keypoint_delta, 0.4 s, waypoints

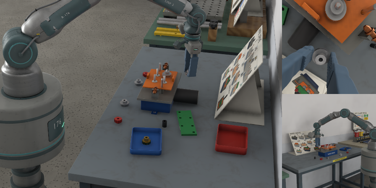R 217 830 1819, -3 100 7, -20 -7 98, 36. Base. Camera 941, 1 46 89, 100 -2 0

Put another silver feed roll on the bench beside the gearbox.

R543567529496499510512500493 B500500500
